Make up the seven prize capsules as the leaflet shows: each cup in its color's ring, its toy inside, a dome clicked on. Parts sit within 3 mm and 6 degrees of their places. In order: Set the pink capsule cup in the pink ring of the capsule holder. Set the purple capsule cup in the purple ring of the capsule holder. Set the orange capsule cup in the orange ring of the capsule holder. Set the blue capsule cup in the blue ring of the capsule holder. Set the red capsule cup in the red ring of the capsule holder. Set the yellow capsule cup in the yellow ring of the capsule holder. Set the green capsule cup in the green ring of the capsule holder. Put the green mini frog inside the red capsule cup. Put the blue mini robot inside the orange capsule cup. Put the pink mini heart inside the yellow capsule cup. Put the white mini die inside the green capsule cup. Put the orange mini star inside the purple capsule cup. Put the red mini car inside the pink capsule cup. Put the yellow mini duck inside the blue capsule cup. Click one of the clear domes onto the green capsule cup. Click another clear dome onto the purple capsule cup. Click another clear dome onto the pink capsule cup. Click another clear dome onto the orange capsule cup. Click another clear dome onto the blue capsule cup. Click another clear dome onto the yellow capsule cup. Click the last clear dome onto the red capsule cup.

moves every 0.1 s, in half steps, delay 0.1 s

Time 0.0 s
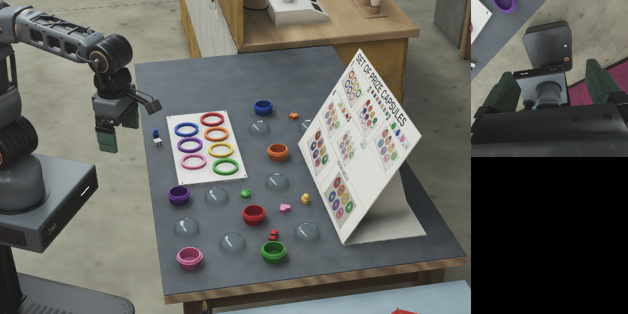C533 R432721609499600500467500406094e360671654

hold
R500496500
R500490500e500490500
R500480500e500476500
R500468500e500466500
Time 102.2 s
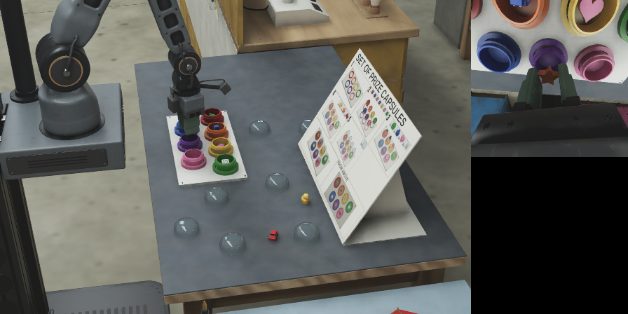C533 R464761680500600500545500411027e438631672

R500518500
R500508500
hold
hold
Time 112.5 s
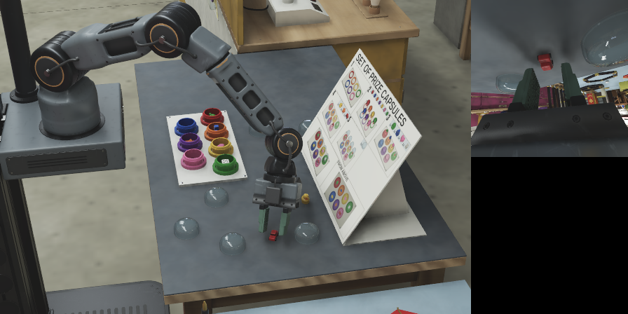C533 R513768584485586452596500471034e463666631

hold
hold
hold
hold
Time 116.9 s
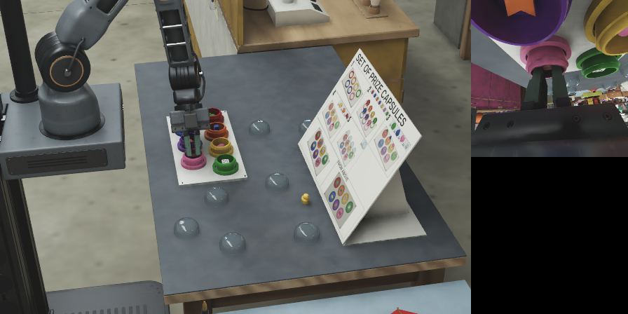C533 R468764658508587451599500515012e445638676

R500500500500500500504
hold
R500492500
R500476500
R500456500500500500533
R500440500
R497442499
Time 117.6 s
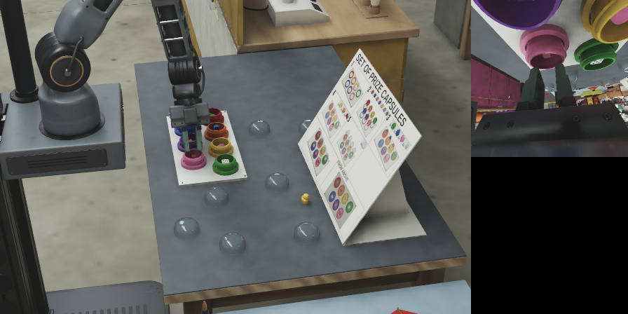C533 R468757658508587451599500516029e438631673

R497458499
R500478500
hold
R500498500
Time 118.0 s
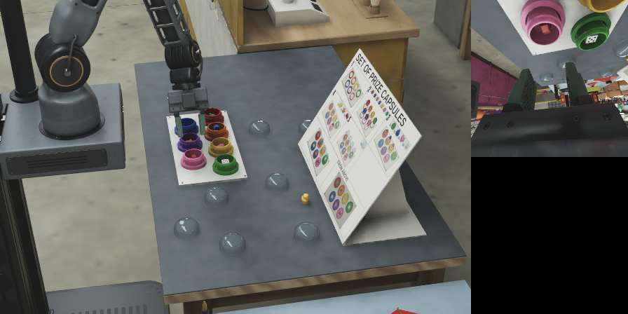C533 R467749658508587451599500516045e432627671

hold
hold
R503506501493500499500
R503514503486500498460
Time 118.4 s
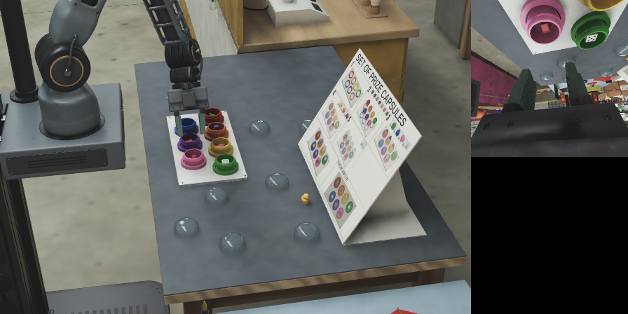C533 R468750658508586449599500516045e433628672

R504530500474498496460
R503542497466496493460
R503538497471496493500
R499526498483498497500
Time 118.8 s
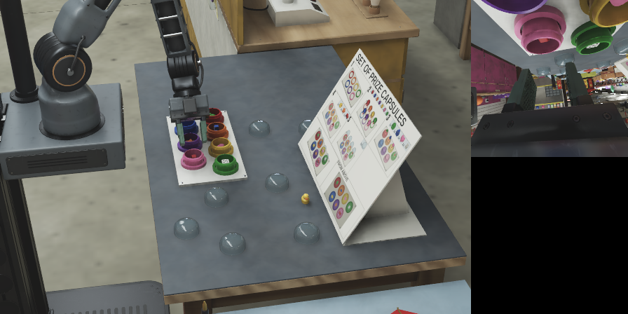C533 R468757658512573433598500518036e443638682

R499514498493500499465
hold
R500500500
hold
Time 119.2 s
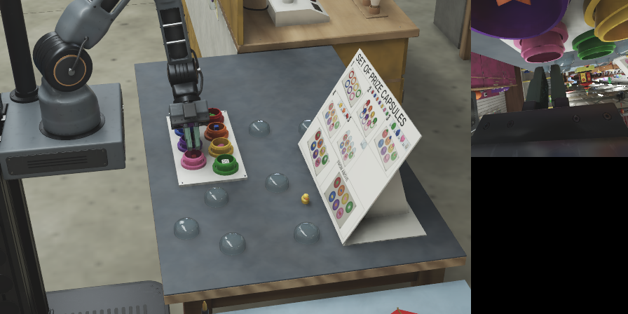C533 R468759658513571430598500518000e445640684

hold
hold
hold
R500508500
R500516500
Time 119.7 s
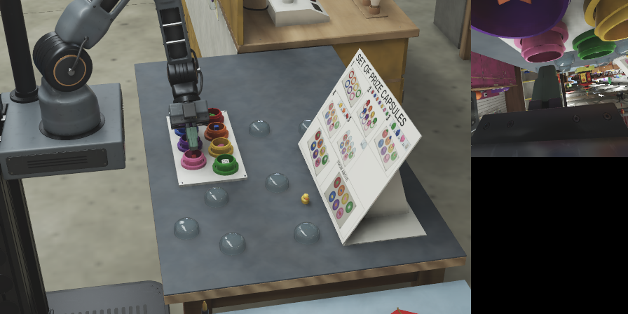C533 R468759658513571430598500518000e445641684

R500520500
R500518500
R500512500
R500506500
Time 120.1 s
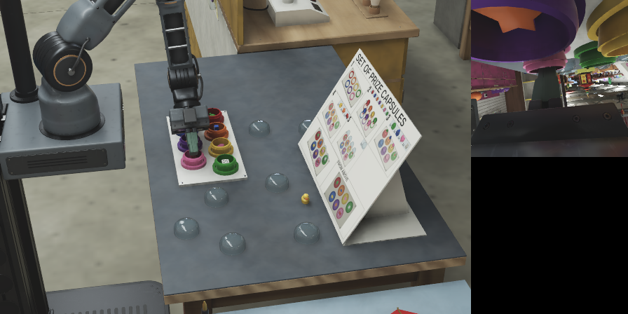C533 R468763658513571430598500518000e448644685

hold
R500502500
hold
R497502499
hold
R497502497
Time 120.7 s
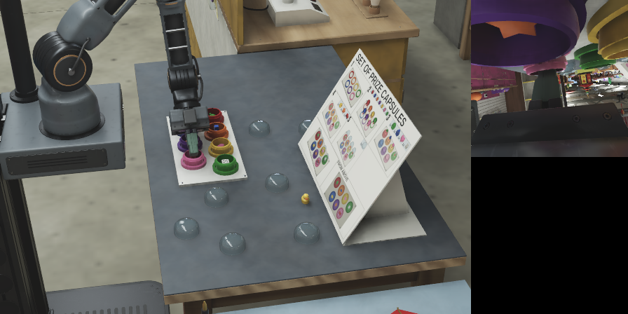C533 R468763658513571430598500518000e448644685

hold
hold
R499496498
R499486498
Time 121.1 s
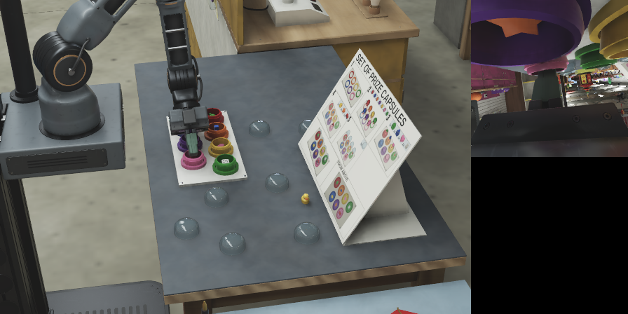C533 R468763657513571431598500518000e448644685

R500474500
R499464503500500500540
R497454517500500500540
R492450532500500500540
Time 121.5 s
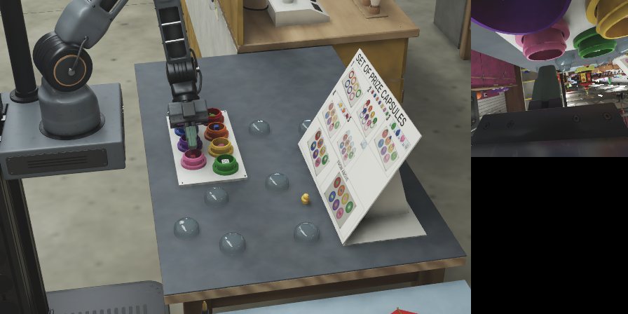C533 R467755659513571431598500518000e442637683

R493460534498500501540
R495476524498500501540
R499490512
hold
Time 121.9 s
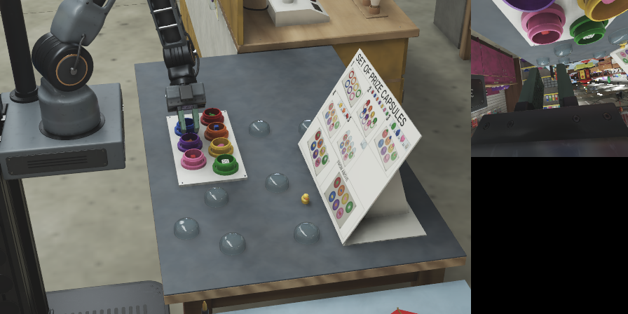C533 R466749664513570430598500518031e436634684

hold
hold
R508488494502504499490
R518476486502510499500
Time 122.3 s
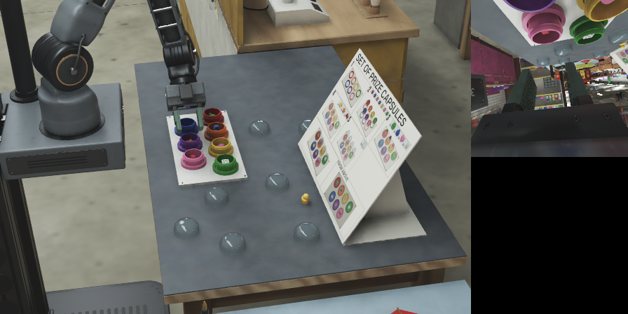C533 R467749664512571430599500517044e436633683

R534476472504530500500
R547484464507554501500
R552492459509568500500
R550498460508572499500
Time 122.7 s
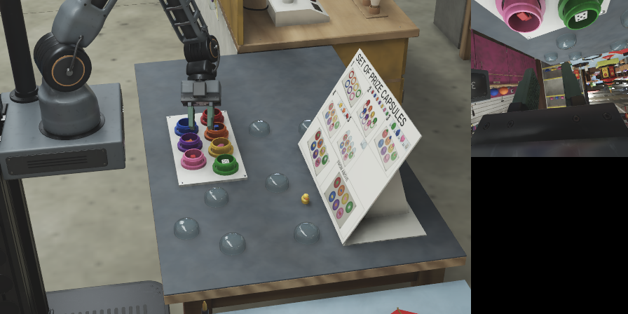C533 R476745657488574434598500481034e441634675

R547500464507572497500
R547500468509572496500
R546500471508572494500
R544500472506570493500
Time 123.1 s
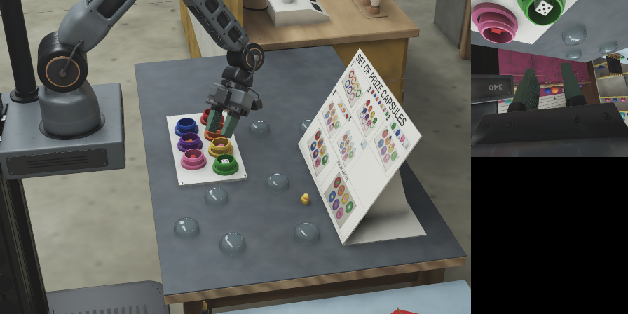C533 R486745650458578454574500433034e452641665

R544502472506570493500
R545502473506572493500
R547500473505572491500
R548500474502572490500
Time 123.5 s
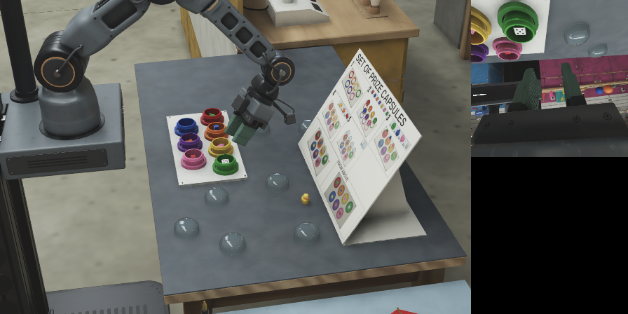C533 R496745644445582484528500404034e458649655

R548502474500572491500
R548502474500572491500
R550500474500572491500
R551500473498572490500
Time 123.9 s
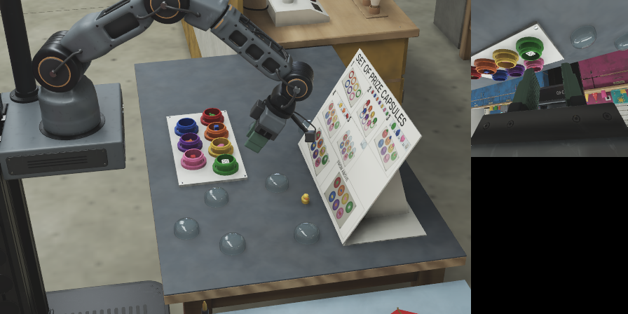C533 R507745638450586513474500403034e462655645

R555502471496572491500
R556502469496572491500
R557502466494572492500
R559504465495572493500
